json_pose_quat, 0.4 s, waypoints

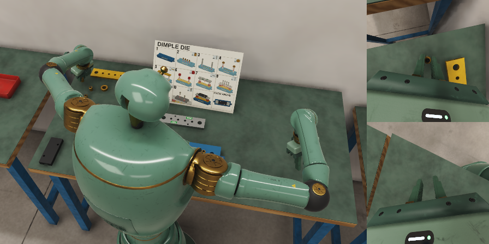R 374 -492 194, -20 -28 -94, -82 57 0, 27. L 454 658 43, 4 34 -94, 99 -12 0, 17. Base. Camera -445 -415 1352, 54 28 -79, 47 -88 0
{"right": {"position": [0.374, -0.492, 0.194], "rotation": [0.156, 0.458, -0.871, 0.080], "gripper": 0.027}, "left": {"position": [0.454, 0.658, 0.043], "rotation": [0.116, -0.738, -0.652, -0.131], "gripper": 0.017}, "base": [0.000, 0.000, 0.000]}

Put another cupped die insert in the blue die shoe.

{"right": {"rotation": [0.155, 0.458, -0.871, 0.081]}, "left": {"position": [0.429, 0.508, 0.070], "rotation": [0.128, -0.670, -0.722, -0.115], "gripper": 0.000}, "base": [0.000, 0.000, -0.001]}
